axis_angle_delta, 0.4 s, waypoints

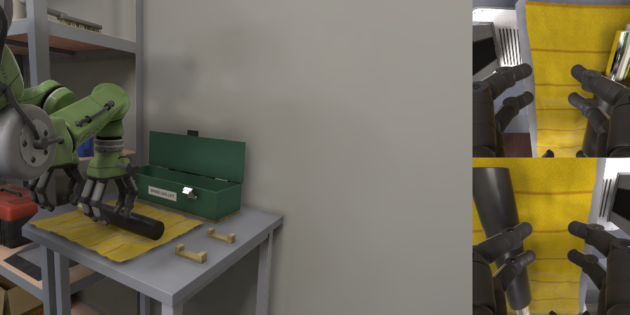R 319 -61 69, 1 0 -100, -100 -2 -1, 38, tips 19 -28 146, 18 26 146, -18 27 146, -18 -27 146. L 288 104 73, 0 0 -100, 100 2 0, 42, tips 18 29 147, 18 -29 146, -18 -29 146, -18 29 147. Base. Camera -120 -673 332, 84 53 -16, 54 -84 5

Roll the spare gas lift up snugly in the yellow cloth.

right position: -3.2 -2.4 -0.7; rotation: -0.53 0.84 0.04 0.5; gripper: 4.1; thumb: 0.0 -0.1 0.0; index: 0.0 0.2 0.0; middle: 0.0 0.2 0.0; ring: 0.0 -0.2 0.0
left position: -0.6 -0.9 -1.2; rotation: -0.88 -0.40 -0.26 0.3; gripper: 4.2; thumb: 0.0 0.0 0.0; index: 0.0 0.0 0.0; middle: 0.0 0.0 0.0; ring: 0.0 0.0 0.0
base: 0.0 0.0 0.0
